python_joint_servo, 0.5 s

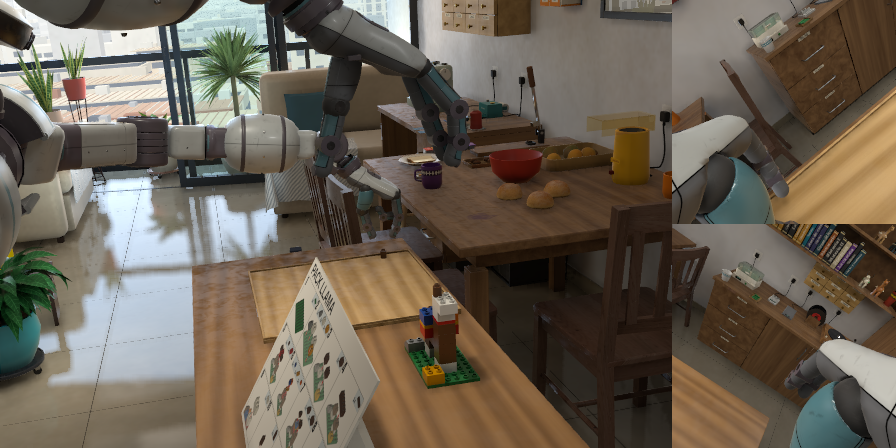R joints 16 123 22 119 102 -57 44, 603 -348 499, 0 0 -100, 100 0 0, 119, tips 21 -14 152, 30 130 154, 6 130 155. L joints 89 63 -74 65 92 -46 -13, 833 601 87, -1 -2 -100, -98 19 0, 16, tips 21 -33 153, 23 -83 155, 9 -54 93. Torso joints 492. Base. Camera 391 -1149 684, 17 94 -30, 98 -21 -7
right.servo_j([0.287, 2.151, 0.380, 2.078, 1.773, -1.004, 0.764])
right.gripper.move(0.119)
right.move_thumb(0.021, -0.014, 0.152)
right.move_index(0.030, 0.130, 0.154)
right.move_middle(0.006, 0.130, 0.155)
left.servo_j([1.556, 1.101, -1.293, 1.142, 1.598, -0.807, -0.232])
left.gripper.move(0.016)
left.move_thumb(0.021, -0.033, 0.153)
left.move_index(0.023, -0.083, 0.155)
left.move_middle(0.009, -0.054, 0.093)
torso.move(0.492)
base.move(0.000, 0.000, 0.000)

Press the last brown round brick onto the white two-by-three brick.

right.servo_j([0.287, 2.152, 0.381, 2.077, 1.773, -1.004, 0.764])
left.servo_j([1.524, 1.082, -1.274, 1.073, 1.629, -0.786, -0.309])
left.gripper.move(0.015)
left.move_middle(0.009, -0.055, 0.092)
